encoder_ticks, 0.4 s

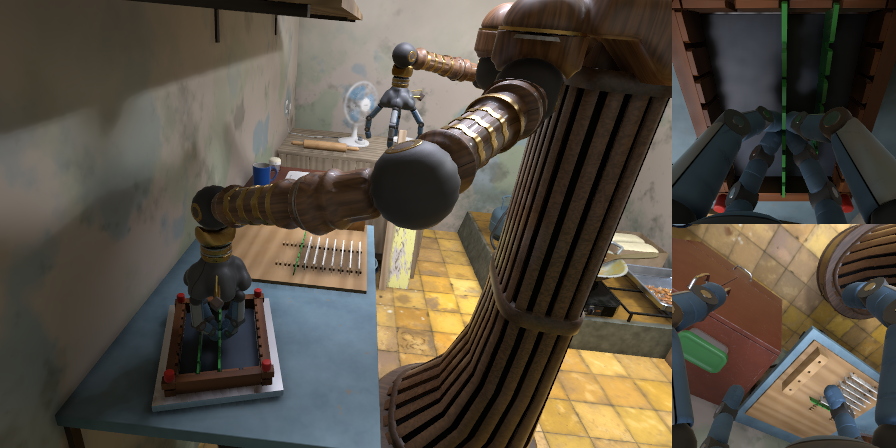R joints 97 83 -86 146 90 -98 -42, 372 -412 298, 0 0 -100, 0 100 0, 157, tips 0 -89 179, 89 0 179, 0 88 179, -88 0 179. L joints 71 82 -112 97 78 -70 -79, 614 492 54, -1 1 -100, 32 95 1, 7, tips 0 13 178, 13 0 179, 0 -13 179, -13 0 179. Torso joints 456. Base. Camera 262 1150 665, 17 -89 -43, -97 -22 8
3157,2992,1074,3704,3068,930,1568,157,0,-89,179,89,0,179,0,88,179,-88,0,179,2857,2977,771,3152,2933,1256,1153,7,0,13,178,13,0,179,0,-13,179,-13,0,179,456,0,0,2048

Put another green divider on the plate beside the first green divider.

3157,2992,1074,3704,3068,930,1568,158,0,-89,180,89,0,179,0,88,179,-88,0,179,2855,2971,767,3148,2928,1259,1153,0,0,5,173,1,6,171,-4,-4,174,-1,-2,173,456,0,0,2048
